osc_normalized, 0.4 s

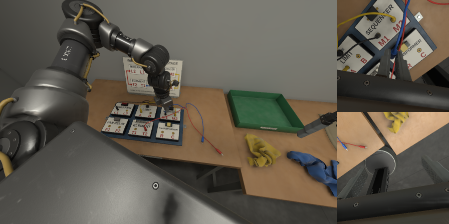R 436 -304 339, 0 0 -100, 0 -100 0, 110. L 456 228 157, 11 -8 -99, -58 -81 0, 11. Base. Head 28 53. Camera 116 34 642, 54 29 -79, 47 -88 0

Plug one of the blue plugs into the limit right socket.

[0.000, 0.000, 0.000, 0.000, 0.000, 0.000, -1.00, 0.021, 0.405, -0.029, -0.387, -0.313, -0.598, 1.00, 0.000, 0.000, 0.000, 0.000, 0.000]
